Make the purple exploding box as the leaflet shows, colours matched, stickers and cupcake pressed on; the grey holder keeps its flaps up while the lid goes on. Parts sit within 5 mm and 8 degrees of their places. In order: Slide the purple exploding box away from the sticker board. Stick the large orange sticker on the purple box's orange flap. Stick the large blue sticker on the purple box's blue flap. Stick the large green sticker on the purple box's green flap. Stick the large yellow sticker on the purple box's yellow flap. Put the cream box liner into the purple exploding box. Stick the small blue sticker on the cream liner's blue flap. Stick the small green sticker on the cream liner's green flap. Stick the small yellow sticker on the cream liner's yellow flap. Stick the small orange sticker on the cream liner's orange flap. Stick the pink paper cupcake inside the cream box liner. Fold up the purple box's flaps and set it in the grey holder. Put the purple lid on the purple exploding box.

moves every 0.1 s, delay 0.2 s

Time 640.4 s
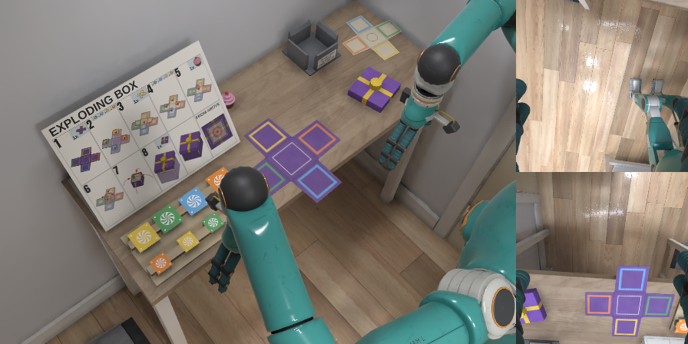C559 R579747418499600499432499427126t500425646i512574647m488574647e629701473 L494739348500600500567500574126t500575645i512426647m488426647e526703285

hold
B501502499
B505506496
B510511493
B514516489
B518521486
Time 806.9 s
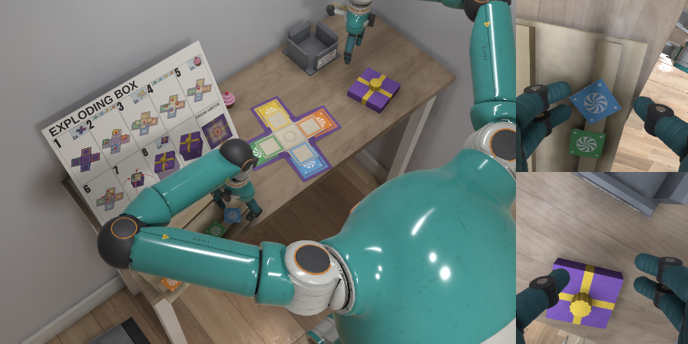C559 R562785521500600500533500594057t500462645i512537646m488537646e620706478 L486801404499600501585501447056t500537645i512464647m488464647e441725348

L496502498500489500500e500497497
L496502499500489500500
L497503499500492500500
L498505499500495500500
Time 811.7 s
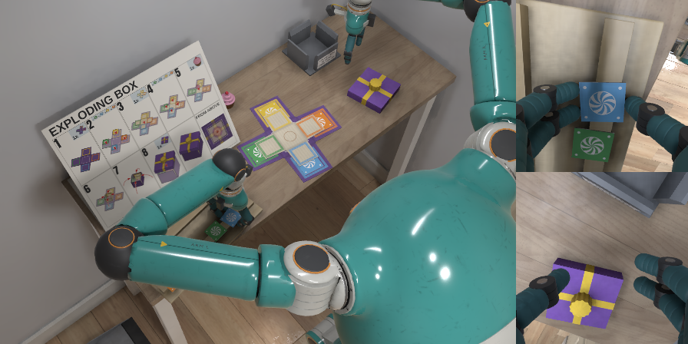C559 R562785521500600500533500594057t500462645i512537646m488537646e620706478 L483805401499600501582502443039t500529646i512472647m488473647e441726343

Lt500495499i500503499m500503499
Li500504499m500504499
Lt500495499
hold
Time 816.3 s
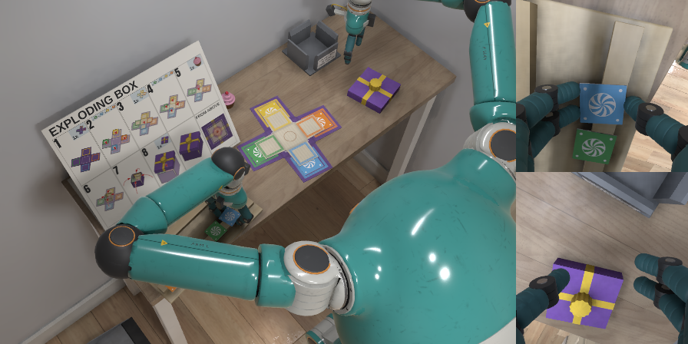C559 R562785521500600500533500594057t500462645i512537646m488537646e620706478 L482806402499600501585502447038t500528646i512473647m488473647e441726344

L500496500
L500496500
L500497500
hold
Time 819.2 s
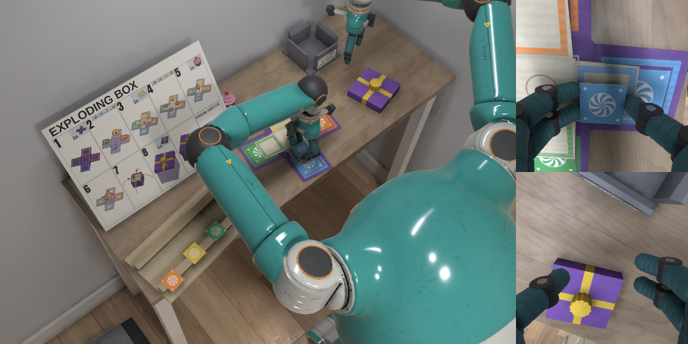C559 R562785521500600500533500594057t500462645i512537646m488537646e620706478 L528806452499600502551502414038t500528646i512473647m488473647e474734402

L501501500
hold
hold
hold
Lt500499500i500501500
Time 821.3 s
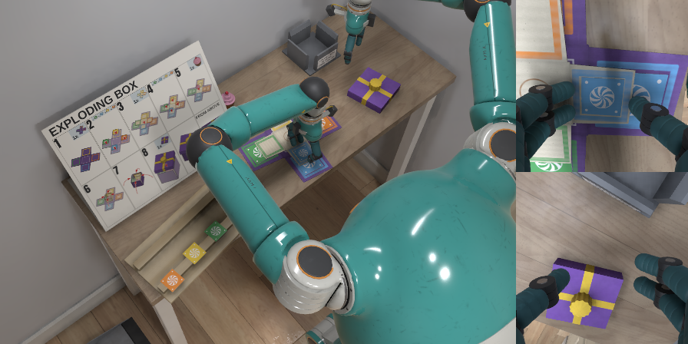C559 R562785521500600500533500594057t500462645i512537646m488537646e620706478 L529807451500600501551501414048t500533646i512468647m488468647e475734403

L504507494
hold
hold
L500499500
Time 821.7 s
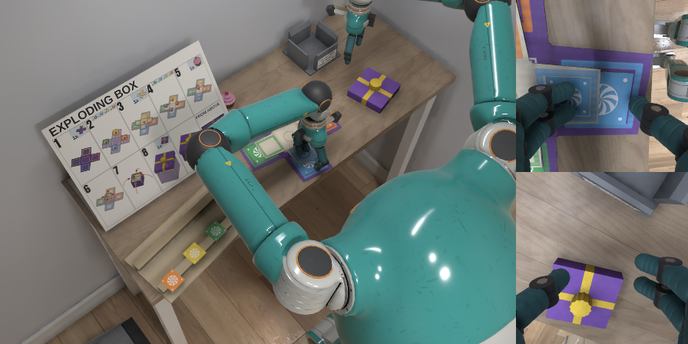C559 R562784521500600500533500594057t500462645i512537646m488537646e620706478 L533807445503600495552494415047t500533646i512468647m488469647e474735402

L500494500
L500486500i500501500
L500481500i500501500
L500487500
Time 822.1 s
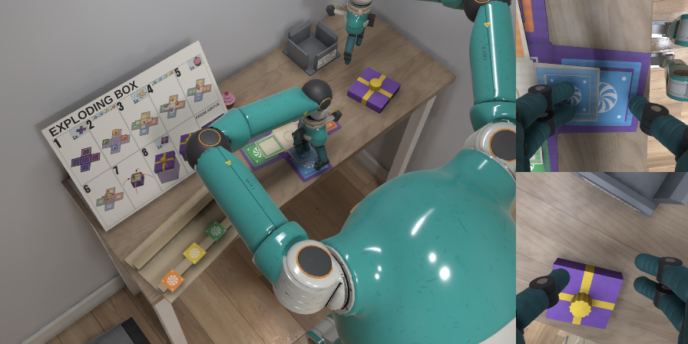C559 R562785521500600500533500594057t500462645i512537646m488537646e620706478 L533805445503600494552493415048t500533646i512468647m488468647e474735402

hold
hold
hold
L500505502
L501511504500501500500
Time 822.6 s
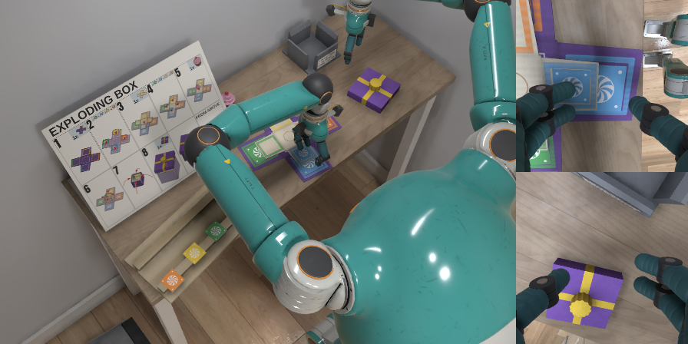C559 R562785521500600500533500594057t500462645i512537646m488537646e620706478 L533801445504600494552493415047t500533646i512469647m488468647e474732402

L501513505
L500512504
L500511502
L500509501
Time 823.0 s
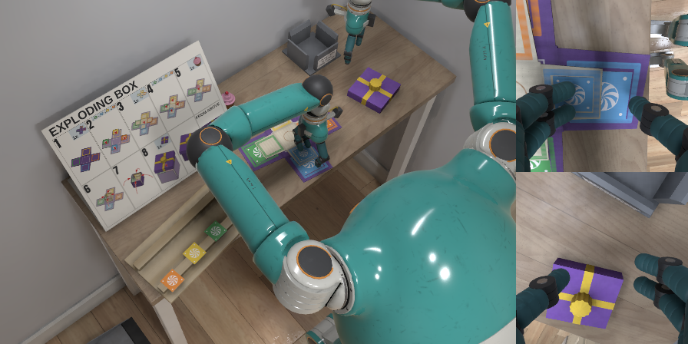C559 R562785521500600500533500594057t500462645i512537646m488537646e620706478 L533805447504600494551493414047t500533646i512469647m488468647e475734403

L500505501
Li500499500
L501500499
L501497498i500498501
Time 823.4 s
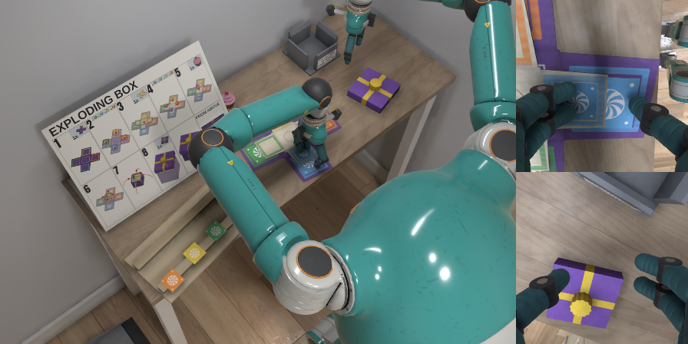C559 R562784521500600500533500594057t500462645i512537646m488537646e620706478 L533808447503600495552494415046t500533646i512470646m488469646e475736403

L503497494i500498501
L506498491i500499500
L504503493
L501507498i500501500
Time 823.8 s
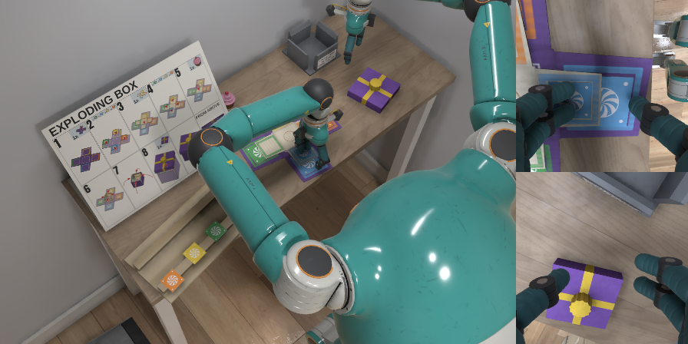C559 R562785521500600500533500594057t500462645i512537646m488537646e620706478 L534807446503600494551493415048t500533646i512468647m488468647e475735403

hold
hold
L501501499
L501496499
L500487499
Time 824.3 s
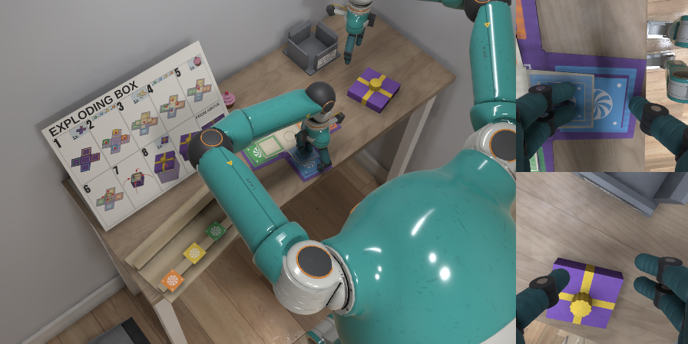C559 R562784521500600500533500594057t500462645i512537646m488537646e620706478 L535807445503600495552494415047t500533646i512469646m488469646e475736403

L500481499
L500487499
hold
hold
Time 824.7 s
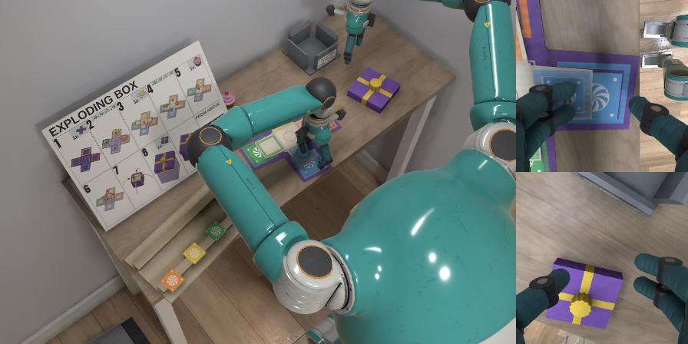C559 R562784521500600500533500594057t500462645i512537646m488537646e620706478 L535803444503600494551493414047t500533646i512469647m488468647e475733403

L500500501
L498498499
L486492488501498500500
L473486477501495500500e471486477
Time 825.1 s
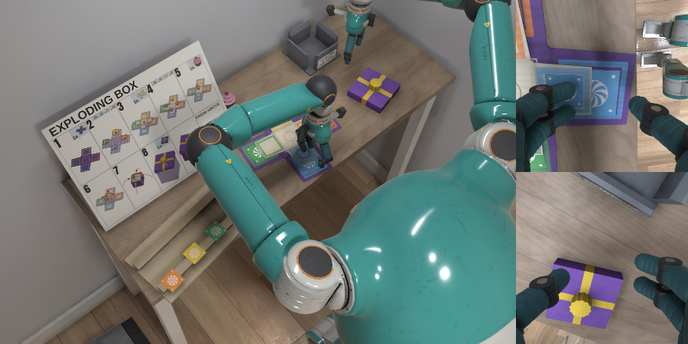C559 R562785521500600500533500594057t500462645i512537646m488537646e620706478 L535802444504600494551493415047t500533646i512469647m488468647e475733403

L464489471501494500500
L462496468501494501500
L461500467500494501500
L461501468500494501500
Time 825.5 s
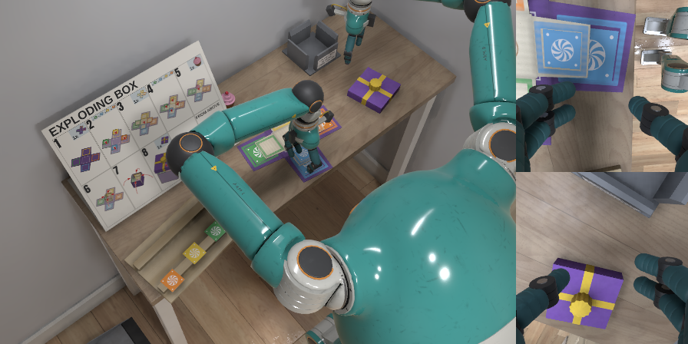C559 R562785521500600500533500594057t500462645i512537646m488537646e620706478 L525797436504600496556495418047t500533646i512469647m488468647e464728393

L461500468500495501500
L462500467500495501500e476491454
L462500468501494501500
L462501468501494501500
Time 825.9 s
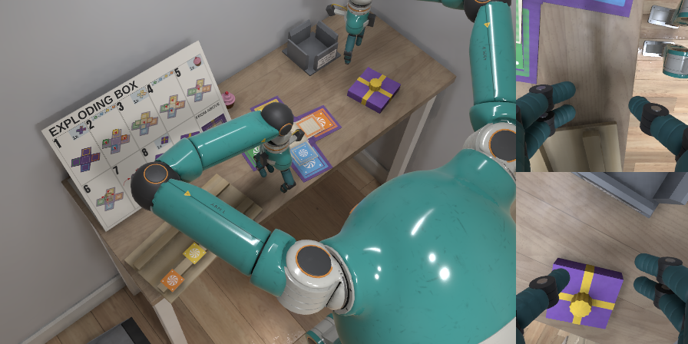C559 R562785521500600500533500594057t500462645i512537646m488537646e620706478 L508797421503600498563496423047t500533646i512469647m488468647e450727375

L462501468500494501500
L462500468500495501500
L465502470500495501500
L468505473500495501500
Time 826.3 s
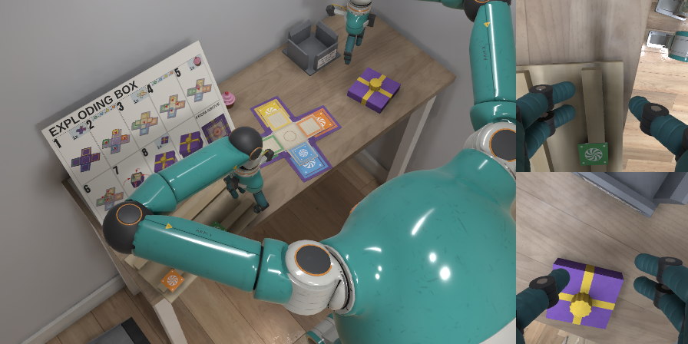C559 R562785521500600500533500594057t500462645i512537646m488537646e620706478 L491797407501600499570499429047t500533646i512469647m488468647e442724352

L474508478500497500500
L480510484500498500500
L489506492
L497502498
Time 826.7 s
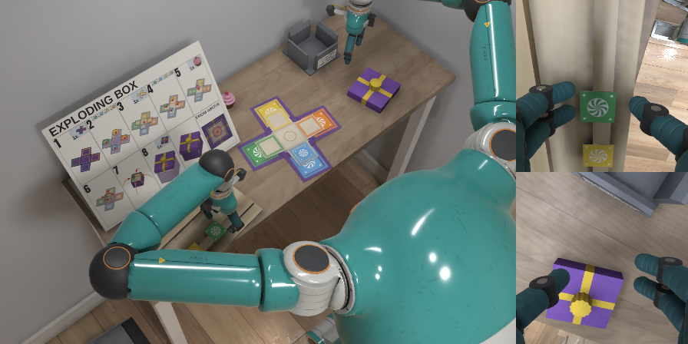C559 R562784521500600500533500594057t500462645i512537646m488537646e620706478 L477799395501600500575500433047t500533646i512469647m488468647e441722332

hold
hold
L500506500501500501500
L499511500
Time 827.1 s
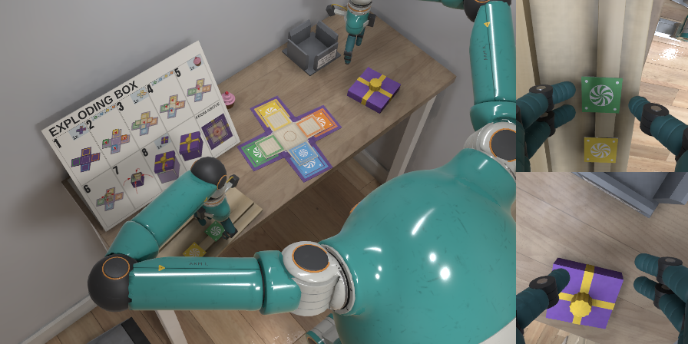C559 R562785521500600500533500594057t500462645i512537646m488537646e620706478 L474801392500600500575500434047t500533646i512469647m488468647e441722328

L499511500
L500508500501499501500
L500505500
L500501500500500500500
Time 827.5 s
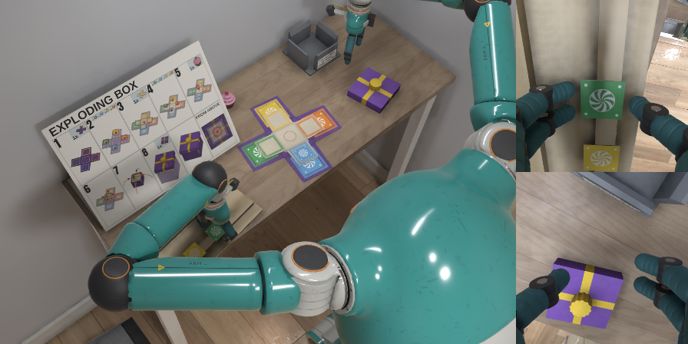C559 R562785521500600500533500594057t500462645i512537646m488537646e620706478 L474804392500600501575501434047t500533646i512469647m488468647e441724329

hold
hold
Lt500495500i500505500m500504500
Lm500505500
